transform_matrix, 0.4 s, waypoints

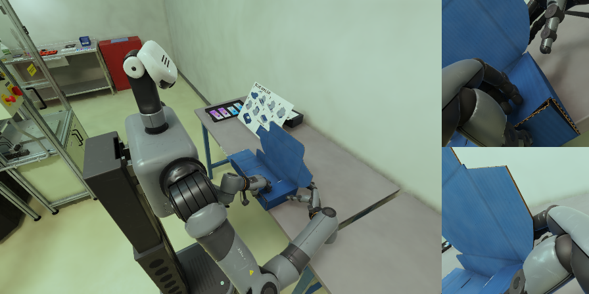R 547 -143 990, -18 92 -36, 95 25 18, 96, tips 17 -11 123, 29 104 124, 6 104 124, -18 105 121. L 415 -70 959, 31 1 -95, -95 -3 -31, 33, tips 17 -22 124, 26 -74 125, 6 -70 124, -14 -66 121. Base. Camera 23 -527 1737, 30 70 -64, 90 -43 -5
right matrix: -0.260 0.950 -0.175 0.547 0.308 0.253 0.917 -0.143 0.915 0.185 -0.358 0.990; gripper: 0.096; thumb: 0.017 -0.011 0.123; index: 0.029 0.104 0.124; middle: 0.006 0.104 0.124; ring: -0.018 0.105 0.121
left matrix: 0.033 -0.950 0.309 0.415 -0.999 -0.032 0.009 -0.070 0.002 -0.309 -0.951 0.959; gripper: 0.033; thumb: 0.017 -0.022 0.124; index: 0.026 -0.074 0.125; middle: 0.006 -0.070 0.124; ring: -0.014 -0.066 0.121
base: 0.000 0.000 0.000

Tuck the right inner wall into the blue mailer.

right matrix: -0.315 0.891 -0.328 0.549 0.280 0.417 0.865 -0.141 0.907 0.181 -0.381 0.952; gripper: 0.085; thumb: 0.017 0.001 0.125; index: 0.029 0.097 0.126; middle: 0.006 0.099 0.124; ring: -0.017 0.097 0.121
left matrix: 0.030 -0.952 0.303 0.415 -1.000 -0.029 0.009 -0.070 0.000 -0.303 -0.953 0.957; gripper: 0.046; thumb: 0.017 -0.013 0.124; index: 0.027 -0.080 0.125; middle: 0.006 -0.079 0.125; ring: -0.016 -0.080 0.121
